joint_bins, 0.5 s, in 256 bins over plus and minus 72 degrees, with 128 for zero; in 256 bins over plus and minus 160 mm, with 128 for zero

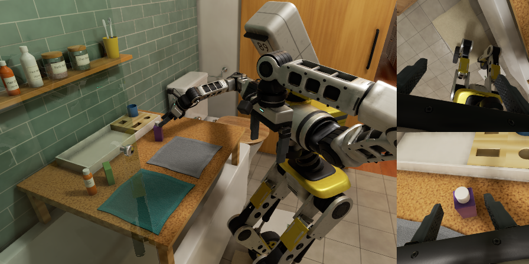R joints 116 111 -118 129 -139 59 55, 396 -494 110, 70 -32 -64, -42 -91 0, 66. L joints 154 49 -107 121 -39 98 -111, 260 175 315, 0 0 -100, 0 -100 0, 110. Torso joints 309. Base. Camera 614 664 689, -29 -83 -49, -94 35 -4

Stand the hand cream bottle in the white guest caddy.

125 117 115 114 118 114 141 126 128 128 128 128 128 128 128 255 128 128 128 128
